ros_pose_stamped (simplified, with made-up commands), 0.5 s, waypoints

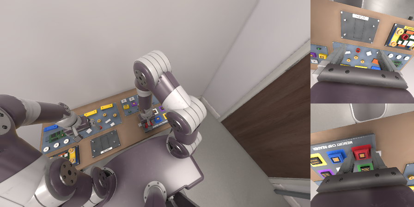R 292 -110 43, 1 0 -100, 0 100 0, 50. L 332 219 164, 0 0 -100, 0 100 0, 94. Base. Camera 5 -30 738, 49 -24 -84, -43 -90 0
right_pose: {position: {x: 0.2923, y: -0.1098, z: 0.0427}, orientation: {x: 0.001, y: 1.000, z: 0.000, w: 0.004}}
right_gripper: {position: 0.0502}
left_pose: {position: {x: 0.3323, y: 0.2193, z: 0.1643}, orientation: {x: 0.000, y: 1.000, z: 0.002, w: 0.001}}
left_gripper: {position: 0.0940}
base: {forward: 0.0000, left: 0.0000, turn_left: 0.000}

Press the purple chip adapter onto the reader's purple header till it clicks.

right_pose: {position: {x: 0.2965, y: -0.1090, z: 0.0527}, orientation: {x: 0.001, y: 1.000, z: 0.000, w: 0.002}}
left_pose: {position: {x: 0.3323, y: 0.2193, z: 0.1640}, orientation: {x: 0.000, y: 1.000, z: 0.002, w: 0.001}}
